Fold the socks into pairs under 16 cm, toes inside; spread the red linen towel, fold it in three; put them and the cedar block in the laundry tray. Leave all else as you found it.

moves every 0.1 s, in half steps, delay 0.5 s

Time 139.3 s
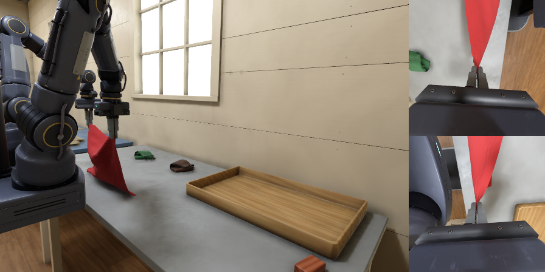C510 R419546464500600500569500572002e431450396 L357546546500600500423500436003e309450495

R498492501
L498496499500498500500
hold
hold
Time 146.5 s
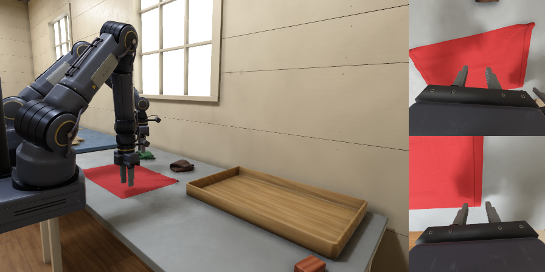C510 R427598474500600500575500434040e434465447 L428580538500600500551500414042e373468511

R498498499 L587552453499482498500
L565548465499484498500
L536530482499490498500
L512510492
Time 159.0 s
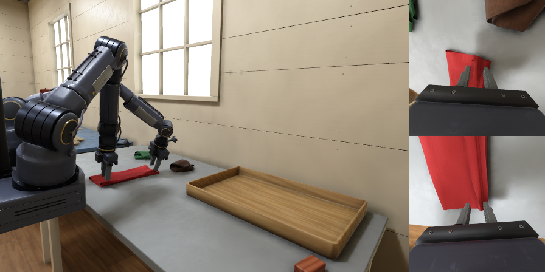C510 R395600502485598514570520432029e421473463 L439600546469591529565542437030e402498500

R498498499
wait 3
R503494495 L503492495
R506484492500500500503 L506486492
R514468490 L508472492499500498500
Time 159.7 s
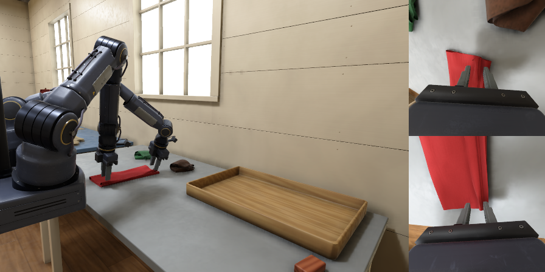C510 R395600503485598514570520432029e421473463 L439600546469591529565542437030e402498501

R523454494497500497520 L503462497496500495511
R537436513491500490500 L483454521491500490500
R548420532486500485534 L460452550483500484523
R549418542485500483500 L440452577478500479500
R547424543486500485510 L431450588477500475532
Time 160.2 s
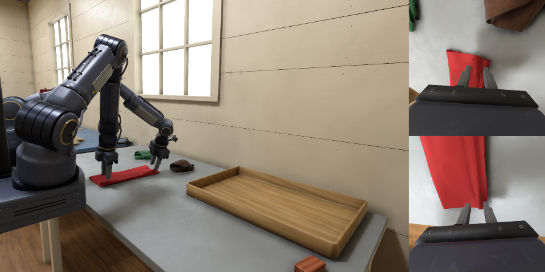C510 R396598502485598514570520432029e421472462 L440599545469591529565542437030e402498500

R532444533489500489500 L432452585479500475500
R520464519492500492500 L438454577480500479509
R508486506496500495500e504504505 L450464559483500484500
Re507502502 L461472546486500487500
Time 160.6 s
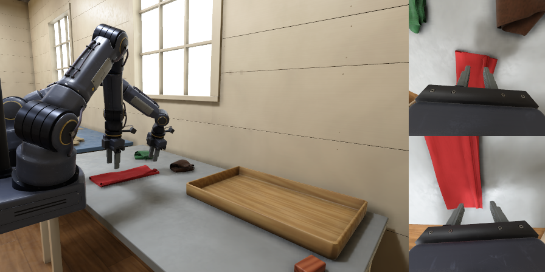C510 R405584505492599507571511431065e424466454 L435589552478595521568531434038e395489505

R501498498 L475480530491500490500
L484486519496500493500
L492492508
L498498501500500500503
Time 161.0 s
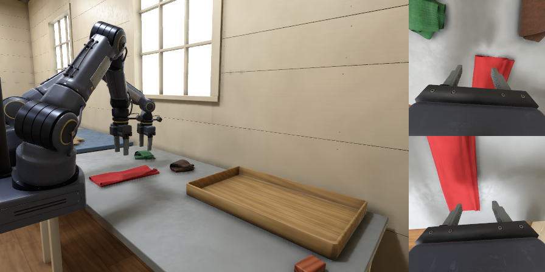C510 R411574512500600500572500430070e423465453 L422580569494600506571509430068e376479522

hold
hold
hold
L499498496500500500503
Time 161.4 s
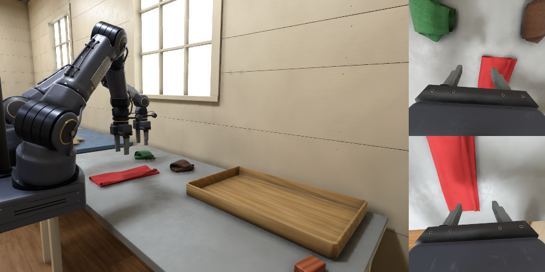C510 R411574512500600500572500430070e424465453 L417576576500600500571500430068e367478528

L499498496500500500503
L499498498500500500503
L499498498500500500503
L499498498500500500503
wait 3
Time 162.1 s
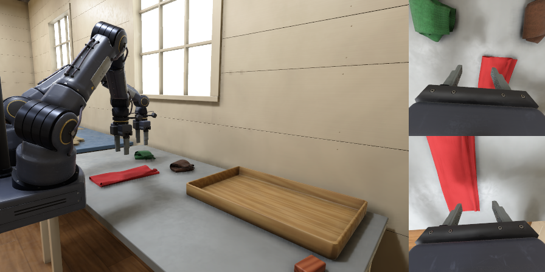C510 R411574512500600500572500430070e424465453 L417576575500600500571500430068e367478529

hold
hold
hold
L501498496
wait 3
R492512494500500500496 L508510485500498500495
R484528488500500500486 L519524470500498500486
R472552481 L535546445
